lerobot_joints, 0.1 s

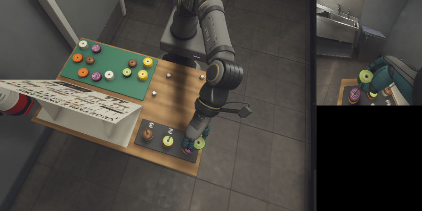R joints -16 41 6 48 -26 54 69, 673 180 195, 21 33 -92, 84 -55 0, 35, tips 13 14 104, 18 62 105, 4 62 105. Torso joints 447. Base. Camera 771 81 690, -33 -10 -94, -32 95 1
{"j1.pos": -16.3, "j2.pos": 40.8, "j3.pos": 6.1, "j4.pos": 48.4, "j5.pos": -26.2, "j6.pos": 53.6, "j7.pos": 69.1, "grip.pos": 44, "thumb_x.pos": 13.0, "thumb_y.pos": 13.9, "thumb_z.pos": 104.4, "index_x.pos": 17.8, "index_y.pos": 61.8, "index_z.pos": 104.9, "middle_x.pos": 3.5, "middle_y.pos": 61.8, "middle_z.pos": 105.4, "t1.pos": 447.4, "forward.pos": 0.0, "left.pos": 0.0, "turn_left.pos": 0.0}

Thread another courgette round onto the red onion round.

{"j1.pos": -16.6, "j2.pos": 40.5, "j3.pos": 5.6, "j4.pos": 51.2, "j5.pos": -26.7, "j6.pos": 51.3, "j7.pos": 70.4, "grip.pos": 26, "thumb_x.pos": 13.8, "thumb_y.pos": 27.6, "thumb_z.pos": 101.5, "index_x.pos": 17.6, "index_y.pos": 52.7, "index_z.pos": 103.1, "middle_x.pos": 3.6, "middle_y.pos": 55.9, "middle_z.pos": 103.5, "t1.pos": 447.4, "forward.pos": 0.0, "left.pos": 0.1, "turn_left.pos": 0.0}
